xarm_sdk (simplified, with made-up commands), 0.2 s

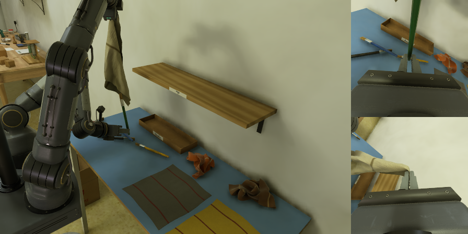R 486 93 635, 57 68 -47, 30 36 88, 2. L 451 -12 139, 90 10 -43, 25 -92 30, 10. Base. Camera -74 -911 784, 60 64 -48, 75 -66 6
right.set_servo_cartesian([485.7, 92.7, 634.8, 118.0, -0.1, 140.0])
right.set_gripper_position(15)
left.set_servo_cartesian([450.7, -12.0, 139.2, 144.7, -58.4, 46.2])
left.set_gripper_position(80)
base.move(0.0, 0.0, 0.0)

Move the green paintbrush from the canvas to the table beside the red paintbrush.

right.set_servo_cartesian([485.7, 92.7, 634.8, 118.0, 0.0, 140.0])
right.set_gripper_position(0)
left.set_servo_cartesian([433.2, -10.0, 128.0, 155.6, -53.6, 34.2])
left.set_gripper_position(1)
